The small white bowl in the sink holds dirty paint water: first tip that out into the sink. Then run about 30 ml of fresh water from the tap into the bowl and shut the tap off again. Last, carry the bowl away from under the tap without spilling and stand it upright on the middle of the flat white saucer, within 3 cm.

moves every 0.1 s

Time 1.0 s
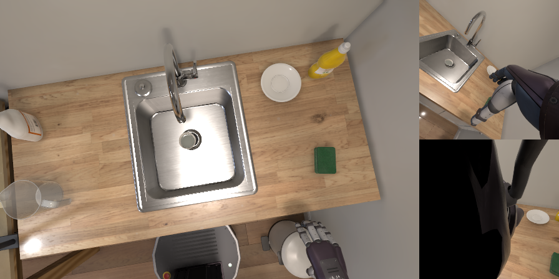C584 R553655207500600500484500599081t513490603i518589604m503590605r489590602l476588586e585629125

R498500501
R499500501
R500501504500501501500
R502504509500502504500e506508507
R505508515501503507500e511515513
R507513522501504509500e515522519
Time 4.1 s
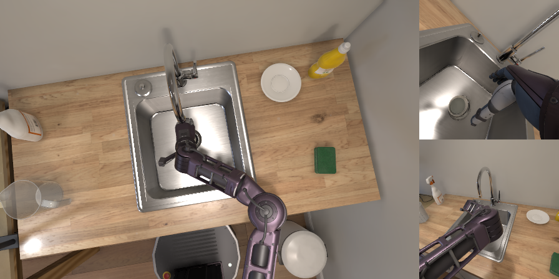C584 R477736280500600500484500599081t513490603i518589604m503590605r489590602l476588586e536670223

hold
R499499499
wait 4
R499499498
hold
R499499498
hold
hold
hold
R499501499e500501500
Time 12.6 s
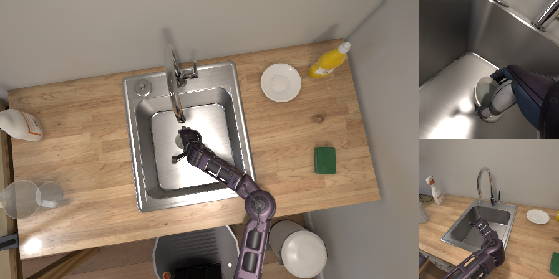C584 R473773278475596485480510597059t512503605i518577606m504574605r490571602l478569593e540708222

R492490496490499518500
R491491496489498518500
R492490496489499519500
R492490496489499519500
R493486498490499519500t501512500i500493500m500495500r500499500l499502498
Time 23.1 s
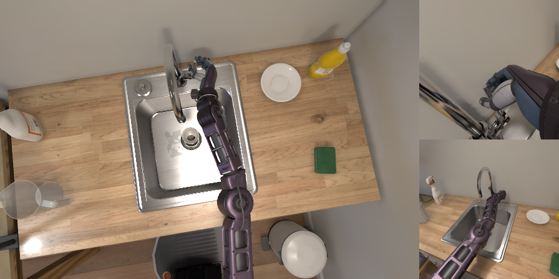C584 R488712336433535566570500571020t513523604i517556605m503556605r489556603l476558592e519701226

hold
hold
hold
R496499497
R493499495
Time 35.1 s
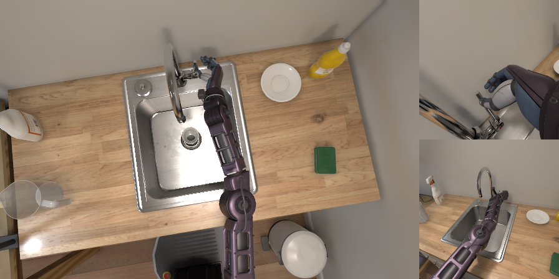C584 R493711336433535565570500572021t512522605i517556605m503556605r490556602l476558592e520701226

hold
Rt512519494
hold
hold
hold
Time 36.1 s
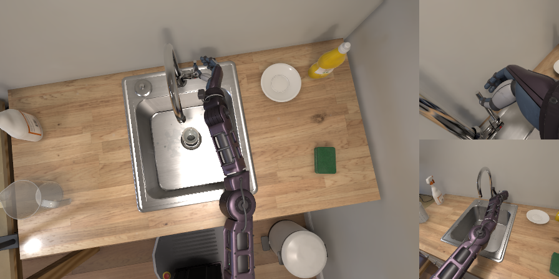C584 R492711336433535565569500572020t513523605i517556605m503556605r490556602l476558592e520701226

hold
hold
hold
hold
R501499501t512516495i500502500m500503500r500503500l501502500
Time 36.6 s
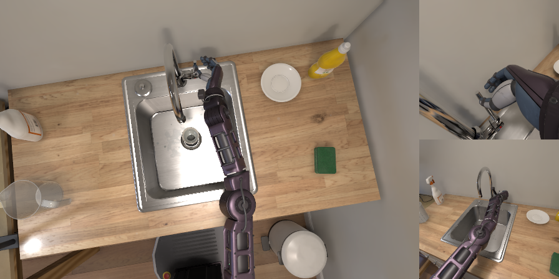C584 R492711336433535565569500572020t513523605i517556605m503556605r490556602l476558592e520701226

R505497497e522499499
R510497491500499499500t511515495i500502500m500502500e537499495
R513497484500497498500t508512495
R513503478500493495500t503508496
R510507474501490493500t493490503
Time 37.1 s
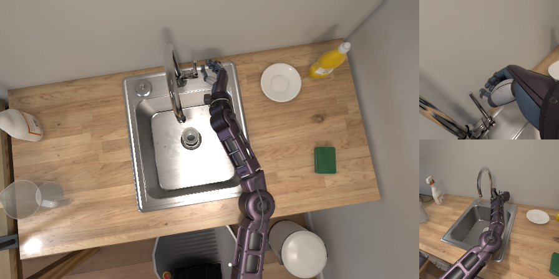C584 R497711331431537563567498575009t523536600i517558605m503558605r490559602l477560592e537702224

R505514474501487491500t490485505
R502518476501485489500
R499522478500483489500t495493501
R499522479500483489500t498497500
R498519481500485490500
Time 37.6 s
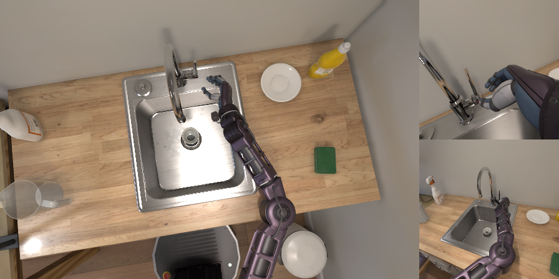C584 R498721320425548545545487588024t513521604i517558605m503558605r490559602l477560592e550703219

R498515484500487491500
R498511488500491494500
R500507491501494496500
hold
R499500497500499499500
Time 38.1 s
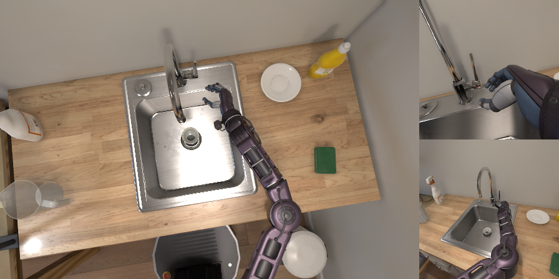C584 R498726315424555535531483593024t513521604i517558605m503558605r490559602l477560592e554701217

hold
hold
hold
hold
hold
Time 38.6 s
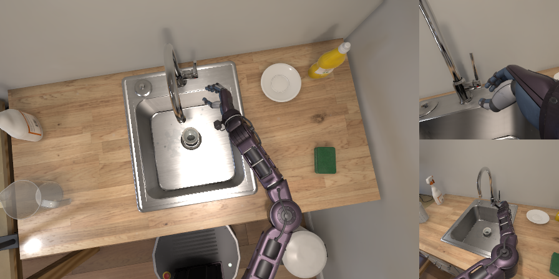C584 R498726315424555535531483594024t513521604i517558605m503558605r490559602l477560592e554700217

R498499498
hold
hold
hold
R497501498
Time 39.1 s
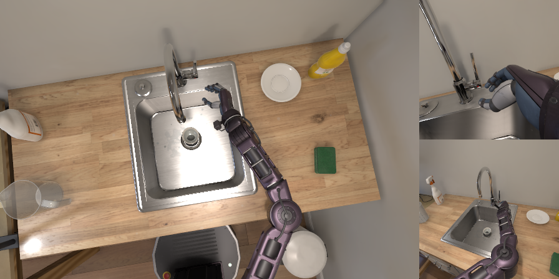C584 R498726314425555535531483594024t513521604i517558605m503558605r490559602l477560592e554700217

R487511494496498497500e494495503
R468531484489496490500e484494509
R448554470482495482500e473494513
R438574455479496473500e463497515
R445578445481499465500e454492516
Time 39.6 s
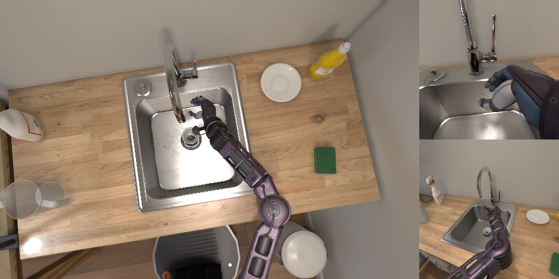C584 R485741307433571521525494597024t513521604i517558605m503558605r490559602l477560592e545699221

R461575440487501459500e448491515
R480560445496503458500
R494541456504504461500
R502523469510503468500
R504510481511502478500
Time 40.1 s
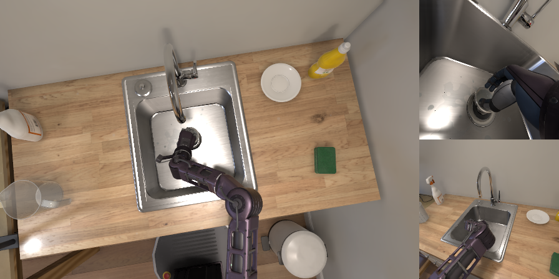C584 R474772281494598517525485596024t513521604i517558605m503558605r490559602l477560592e524698226

R503503489508500487500
hold
Re480480500
hold
hold
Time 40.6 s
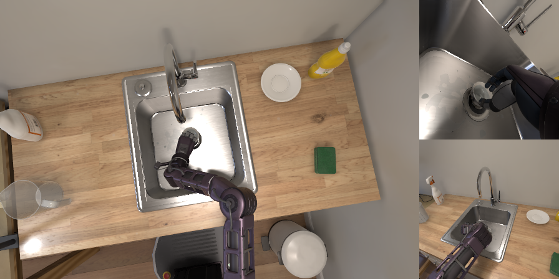C584 R475773279505597524522476594024t513521604i517558605m503558605r490559602l477560592e521699226

hold
hold
hold
hold
hold
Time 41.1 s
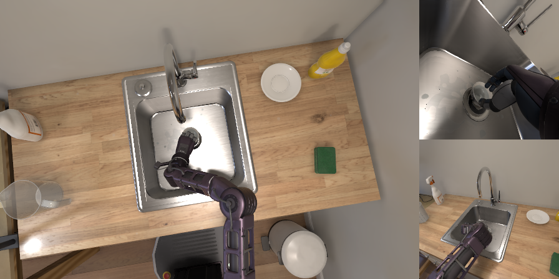C584 R475773279505597523523476594024t513521604i517558605m503558605r490559602l477560592e521699226

hold
hold
hold
hold
hold
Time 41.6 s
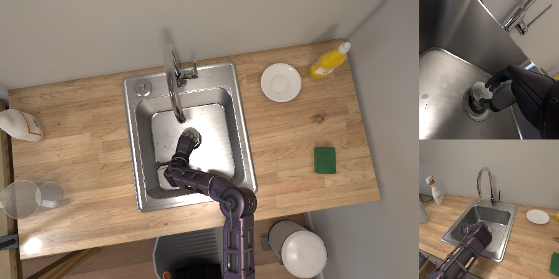C584 R475773279505597523523476594024t513521604i517558605m503558605r490559602l477560592e521699226

hold
hold
hold
hold
hold
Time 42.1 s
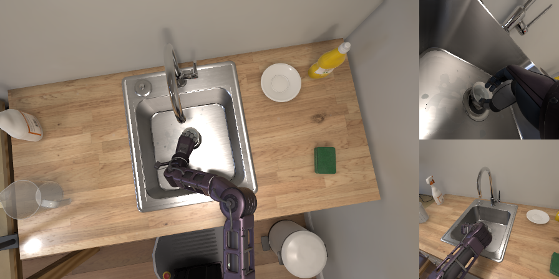C584 R475773279505597523523476594024t513521604i517558605m503558605r490559602l477560592e521699226

hold
hold
hold
hold
hold
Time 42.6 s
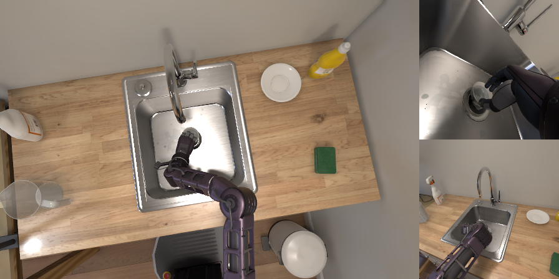C584 R475773279505597523522476594024t513521604i517558605m503558605r490559602l477560592e521699226

hold
hold
hold
hold
hold
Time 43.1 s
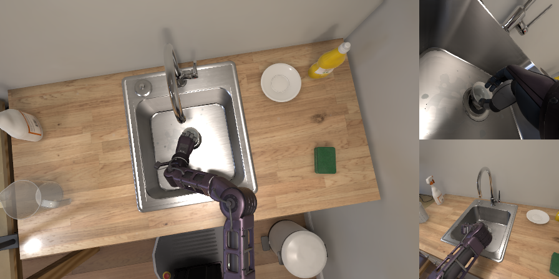C584 R475773279505597523522476594024t513521604i517558605m503558605r490559602l477560592e521699226

hold
hold
hold
hold
hold
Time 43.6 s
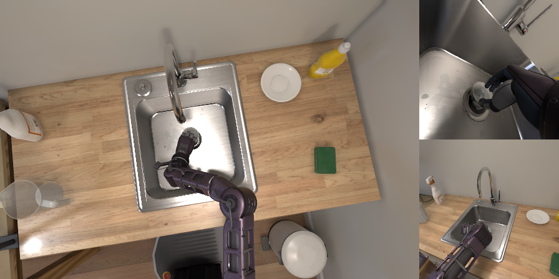C584 R475773279505597523522476594024t513521604i517558605m503558605r490559602l477560592e521699226

hold
hold
hold
hold
hold
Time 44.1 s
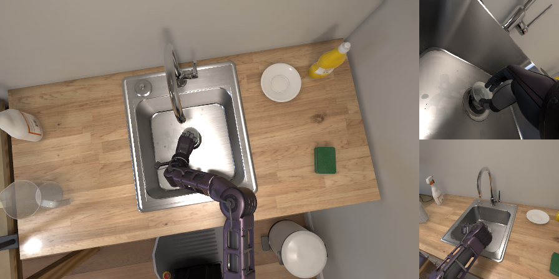C584 R475773279505597523522476594024t513521604i517558605m503558605r490559602l477560592e521699226

hold
hold
hold
hold
hold
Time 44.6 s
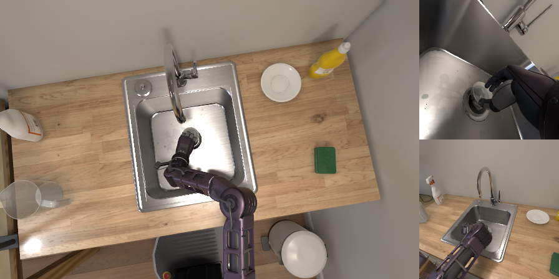C584 R475773279505597523522476594024t513521604i517558605m503558605r490559602l477560592e521699226

hold
hold
hold
hold
hold
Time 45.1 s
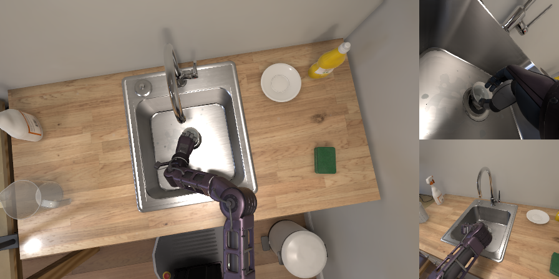C584 R475773279505597523522476594024t513521604i517558605m503558605r490559602l477560592e521699226

hold
hold
R500502500501502499500
R500504500502503499500
R499509500503505499500
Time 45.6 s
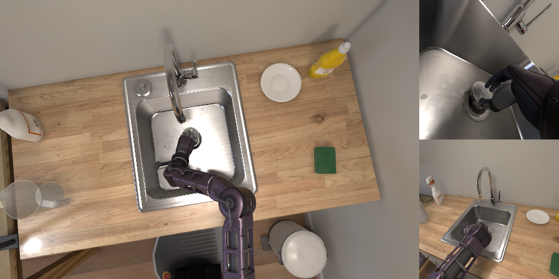C584 R476774279506597524524475594024t513521604i517558605m503558605r490559602l477560592e520700226

R499511500505506499500
R499515500505506498500
R500514500504505498500
R499514499502504499500
R499512499
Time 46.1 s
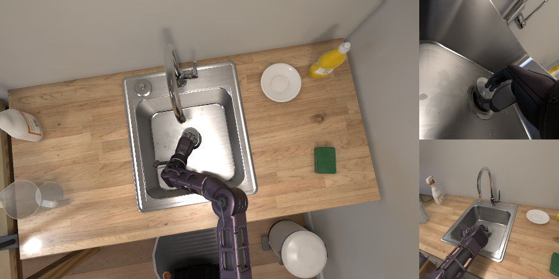C584 R476781280511595529532469590024t513521604i517558605m503558605r490559602l477560592e515707225

R499508500
R500505500501500500500
R500502499
hold
hold
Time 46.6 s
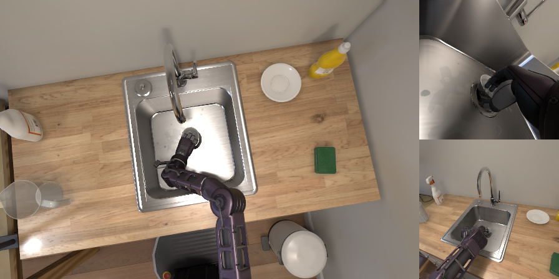C584 R476783280511595530532468589024t513521604i517558605m503558605r490559602l477560592e514709225

Rt500504500i500495500m500495500r500495500l500496500
hold
Rt500504500i500495500m500495500r500495500l500496500
Rt500503500i500495500m500495500r500495500l500494500
Rt499503500i500495500m500495500r500495500l500494500
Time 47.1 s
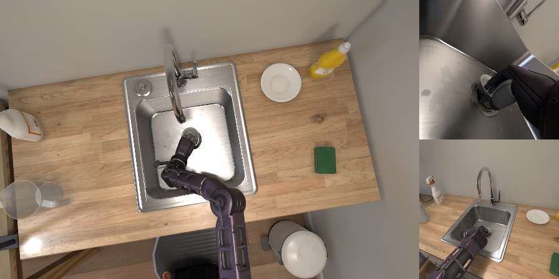C584 R476783280511595530532468589014t513525604i517552605m503552605r490553602l477555592e514709225

Rt499503500i500495500m500495500r500495500l500494500
Rt500504500i500495500m500495500r500495500l500494499
Rt500504500i500495500m500495500r500495500l500494500
Rt500504500i500494500m500495500r500495500l500495500
Rt500501500i500498500m500495500r500499500l500495500
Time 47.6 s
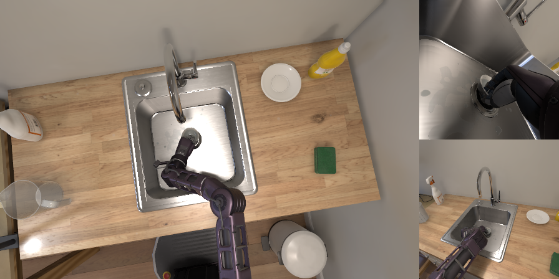C584 R476783280511595530532468589003t513529605i518546606m503544605r490546603l477546592e514709225

Rt500499500i500500499m500495500r500501500l500494500
Rt500502500i500499499r500499499
Rt501512497i500492497m500498498
Rt502522492i499488495m501496497r500498499
Rt503528488i498485493m501494496r500497499
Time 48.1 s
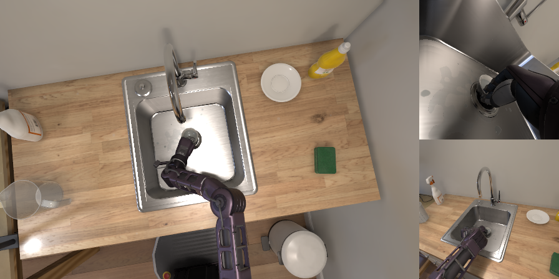C584 R476783280511595530532468589000t513529605i518541605m503541605r489546602l477540592e514709225

hold
Rt501520493i499490496m500496498r500498499
Rt501522491i497488495m500495498
Rt502525490i497486494r501497499
Rt502527488i498485493m500493497
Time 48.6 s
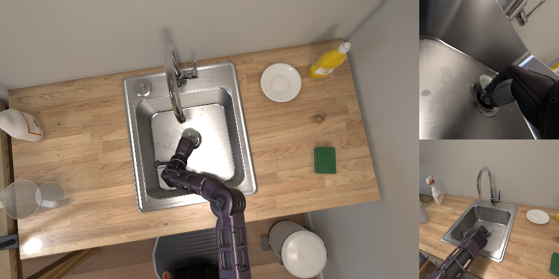C584 R476783280511595530532468589000t513530605i516542605m504541605r489546602l477540592e514709225

Rt501520492i501488495m500495497r500498499
Rt501521492r500498499
R499500500t501524490i497486494m501494497
Rt501529488
Ri495487494m501494497
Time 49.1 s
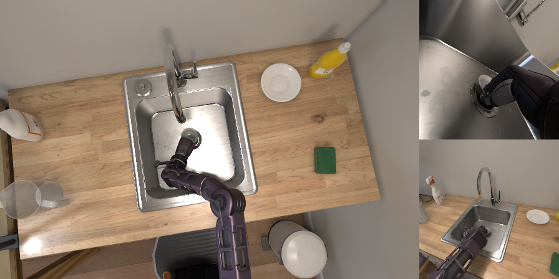C584 R476783280511595530532468589000t514529605i519541605m503540605r490546602l477540592e514709225

Rt502528488i499485493
hold
hold
Rt501524490i499486494m501494497
Rt502526489i499485493
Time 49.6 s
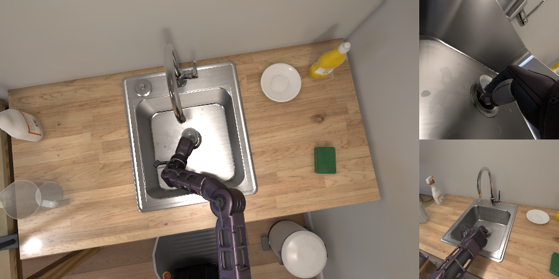C584 R476783280511595530532468589000t514530605i517542605m503540605r490545602l477540592e514709225

Rt502527488i499484493m501493496
hold
hold
hold
Rt501525489i499486493m498494497
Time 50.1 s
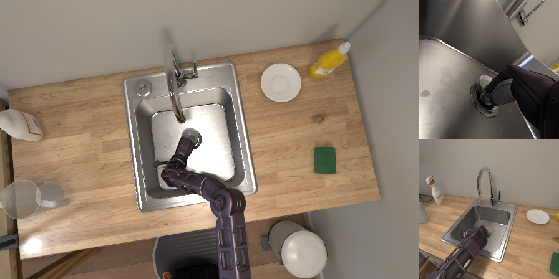C584 R476783280511595530532468589000t514530605i517542605m506540605r490545602l477540592e514709225

Rt501527488i499484493
hold
hold
hold
hold
